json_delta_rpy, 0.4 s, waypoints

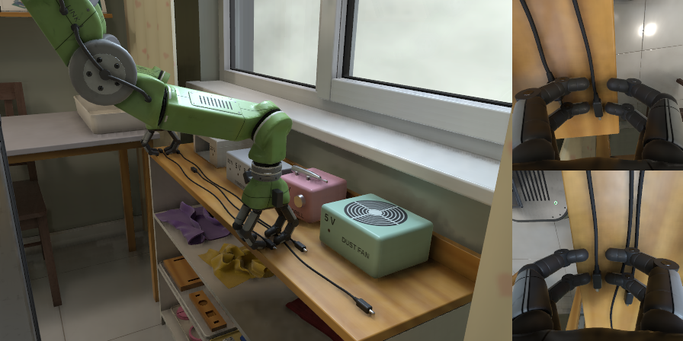R 382 -226 -3, 0 0 -100, 100 0 0, 19, tips 18 -18 130, 18 17 130, -18 17 130, -18 -18 130. L 380 485 -3, 0 -1 -100, -99 16 0, 20, tips 18 18 130, 18 -18 130, -18 -18 130, -18 18 130. Base. Camera -24 -915 436, 46 83 -33, 88 -48 1

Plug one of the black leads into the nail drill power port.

{"right": {"position": {"x": -0.8, "y": 0.0, "z": -2.2}, "rotation": {"roll": 0.0, "pitch": 0.1, "yaw": 0.0}, "grip": 0.08, "thumb": {"thumb_x": 0.0, "thumb_y": 5.2, "thumb_z": 1.2}, "index": {"index_x": 0.0, "index_y": -3.9, "index_z": 1.1}, "middle": {"middle_x": 0.0, "middle_y": -3.9, "middle_z": 1.1}, "ring": {"ring_x": 0.0, "ring_y": 4.1, "ring_z": 1.0}}, "left": {"position": {"x": -0.4, "y": -0.9, "z": -2.2}, "rotation": {"roll": -0.1, "pitch": 0.1, "yaw": 0.0}, "grip": 0.08, "thumb": {"thumb_x": 0.0, "thumb_y": -5.0, "thumb_z": 0.0}, "index": {"index_x": 0.0, "index_y": 5.0, "index_z": 0.0}, "middle": {"middle_x": 0.0, "middle_y": 4.0, "middle_z": 0.0}, "ring": {"ring_x": 0.0, "ring_y": -4.0, "ring_z": 0.0}}, "base": {"forward": 0.1, "left": 0.0, "turn_left": 0.0}}
